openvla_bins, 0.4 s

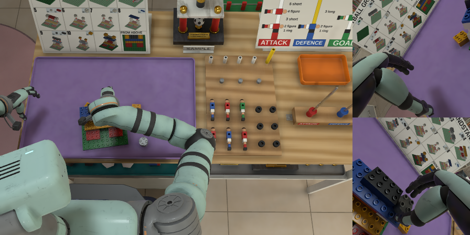R -218 -44 1111, 1 35 94, -12 -93 34, 40, tips 12 13 105, 20 65 105, 6 65 105. L -485 -37 1106, 0 34 94, -30 90 -32, 72, tips 13 3 105, 20 -81 106, 6 -81 105. Base. Camera 1949, 0 -35 -94

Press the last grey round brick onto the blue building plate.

128 124 118 128 128 128 123 129 129 128 128 128 128 128 128 128 128 128 128 128 128 128 227 128 128 128 128 128 128 128 128 128 128 128 128
